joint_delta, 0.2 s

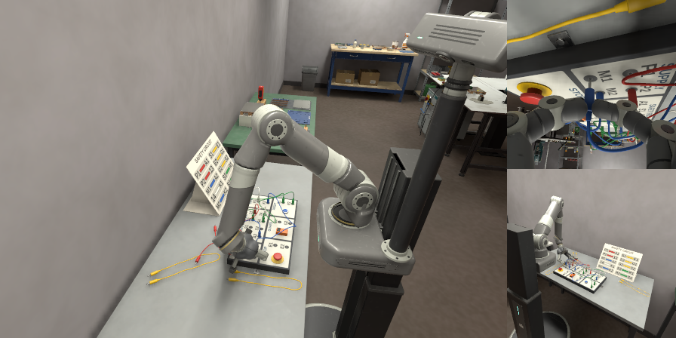R joints -13 45 10 121 -60 65 66, 398 5 927, -24 -59 -77, 92 -39 1, 4, tips 0 -17 159, 30 117 164, 0 10 161, -30 124 158. Torso joints 875. Base. Camera 303 886 1844, 10 -85 -51, -99 -13 2

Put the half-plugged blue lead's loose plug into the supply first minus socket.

R499507498498499494506496t500512493i500503498m500481487r500502498
